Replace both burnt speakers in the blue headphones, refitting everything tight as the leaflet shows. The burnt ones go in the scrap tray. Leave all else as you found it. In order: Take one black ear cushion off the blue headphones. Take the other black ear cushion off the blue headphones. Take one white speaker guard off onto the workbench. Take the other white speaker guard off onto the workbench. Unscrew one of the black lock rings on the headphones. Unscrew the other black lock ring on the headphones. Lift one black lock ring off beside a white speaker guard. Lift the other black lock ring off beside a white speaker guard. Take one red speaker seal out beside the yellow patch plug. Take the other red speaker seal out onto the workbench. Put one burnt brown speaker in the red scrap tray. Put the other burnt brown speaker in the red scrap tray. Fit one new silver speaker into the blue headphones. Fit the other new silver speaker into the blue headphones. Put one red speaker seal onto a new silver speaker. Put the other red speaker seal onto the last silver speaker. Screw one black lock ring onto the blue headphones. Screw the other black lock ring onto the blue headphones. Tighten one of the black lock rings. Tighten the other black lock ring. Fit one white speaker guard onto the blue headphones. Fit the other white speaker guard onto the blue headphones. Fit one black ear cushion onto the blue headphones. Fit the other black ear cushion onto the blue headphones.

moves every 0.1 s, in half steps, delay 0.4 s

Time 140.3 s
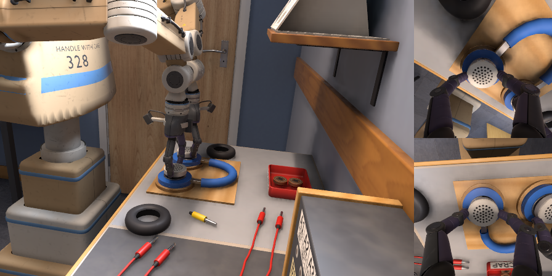C519 R486594449500600500525500597052t500466645i500535646e467501405 L492595482500600500554500416052t500534645i500465646e485493527

R500518500 L497520503
R499516501 Lt500474492i500540486
R497518500 L497506503t500491498i500515498
R497522500 L497496503t500501500i500499501
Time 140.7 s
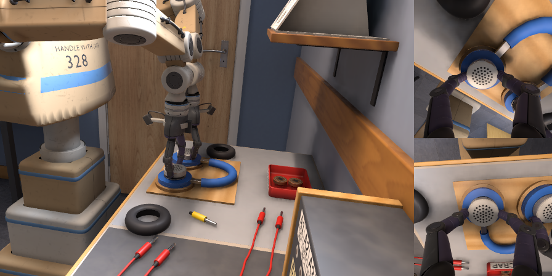C519 R486595449500600500525500597052t500466645i500535646e467501405 L492597482500600500554500416052t500533645i500465646e485494526

R499520501 Lt500503500i500497500
Rt500527492i500461486 L499498501t500503500i500496500
R497504500t500510498i500486498 Li500497500
R497496500t500499500i500501501e500492503 Lt500502500
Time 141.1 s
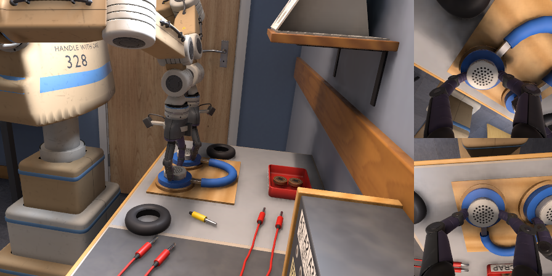C519 R486596449500600500525500597052t500466645i500534646e467503405 L492597482500600500554500416053t500535645i500465646e485495526

R497496500t500497500i500503500 Lt500501500
Rt500495500i500504500 Lt500502500
Rt500495500i500505500
Rt500496501 Lt500502501
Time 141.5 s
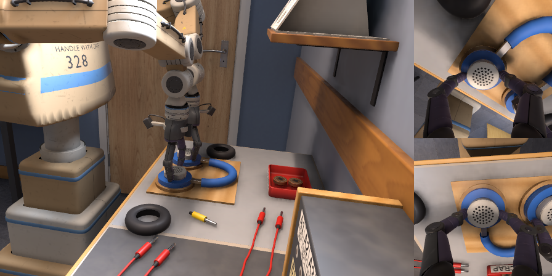C519 R487597449500600500525500597053t500465645i500535646e467503405 L492597483500600500554500416060t500538645i500461646e485495526

Rt500498501i500502501 L497496500
hold
hold
hold
